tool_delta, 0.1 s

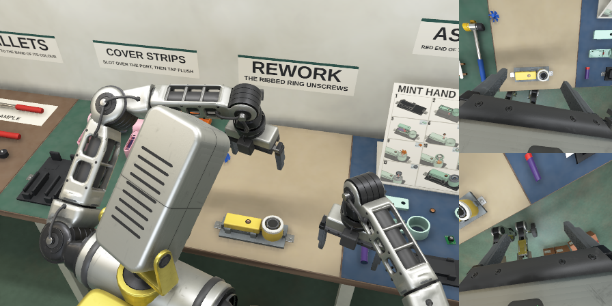R 230 849 565, 0 100 0, 87 0 -49, 110. L 37 741 772, 13 96 24, 87 0 -48, 110. Base. Camera 1004, -3 69 73, 100 4 0

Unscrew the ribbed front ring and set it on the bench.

R500500500 L500500500500500500500 B522499445
